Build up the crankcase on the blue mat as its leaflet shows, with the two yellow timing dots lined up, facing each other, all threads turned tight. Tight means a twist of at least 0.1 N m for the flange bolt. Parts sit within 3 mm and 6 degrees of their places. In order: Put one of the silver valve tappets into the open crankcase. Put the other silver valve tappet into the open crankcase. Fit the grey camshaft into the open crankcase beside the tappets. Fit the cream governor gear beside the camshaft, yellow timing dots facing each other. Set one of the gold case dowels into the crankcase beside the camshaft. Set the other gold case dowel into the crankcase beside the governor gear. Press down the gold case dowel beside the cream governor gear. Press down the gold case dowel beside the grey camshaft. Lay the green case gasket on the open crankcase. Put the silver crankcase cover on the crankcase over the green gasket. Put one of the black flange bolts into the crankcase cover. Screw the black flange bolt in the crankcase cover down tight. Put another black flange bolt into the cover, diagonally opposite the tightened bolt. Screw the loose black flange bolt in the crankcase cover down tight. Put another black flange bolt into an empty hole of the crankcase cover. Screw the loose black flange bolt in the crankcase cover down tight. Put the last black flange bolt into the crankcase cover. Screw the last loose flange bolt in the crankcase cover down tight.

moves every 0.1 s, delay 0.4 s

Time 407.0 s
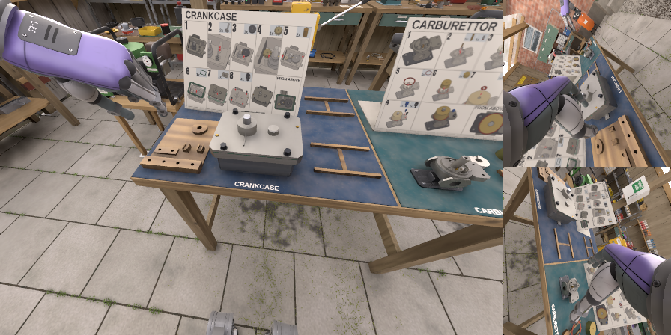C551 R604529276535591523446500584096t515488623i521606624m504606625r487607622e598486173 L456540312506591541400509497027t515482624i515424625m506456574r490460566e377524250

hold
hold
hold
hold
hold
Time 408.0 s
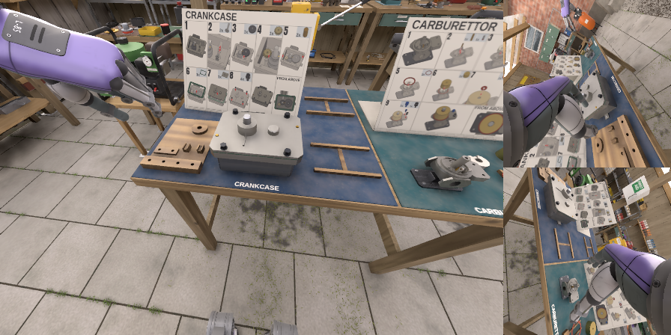C551 R604529276536591523446500584096t515488623i521606624m504606625r487607622e598486173 L454539311507590543401509496027t515482624i515424625m506456574r490460566e376524247

hold
hold
hold
hold
hold
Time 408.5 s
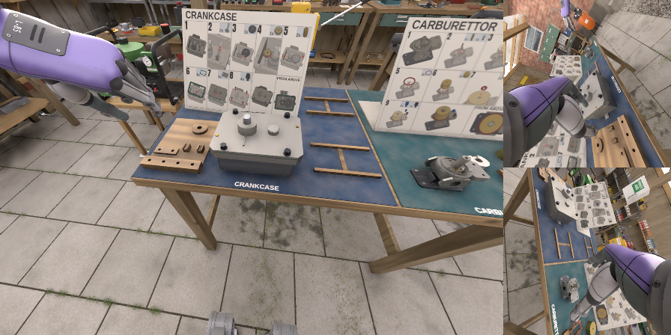C551 R604529276536591523446500584096t515488623i521606624m504606625r487607622e598486173 L454539311507590543401509496027t515482624i515424625m506456574r490460566e376524247

done
